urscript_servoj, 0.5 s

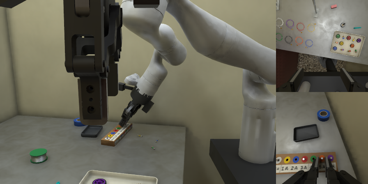R joints -155 -67 -97 136 -113 72 -80, 477 -491 45, 51 -19 -84, -34 -94 0, 14. L joints 25 16 3 84 -1 80 158, 454 165 307, 0 0 -100, 0 -100 0, 85. Camera 416 404 368, 1 -97 -23, -100 -1 0
servoj([-2.7109, -1.1754, -1.6890, 2.3809, -1.9789, 1.2522, -1.3887]) # right
rq_move(213) # right
servoj([0.4385, 0.2804, 0.0608, 1.4613, -0.0171, 1.4004, 2.7648]) # left
rq_move(0) # left

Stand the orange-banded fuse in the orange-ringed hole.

servoj([-2.6581, -1.0541, -1.5886, 2.3007, -1.7417, 1.1829, -1.5356]) # right
rq_move(106) # right
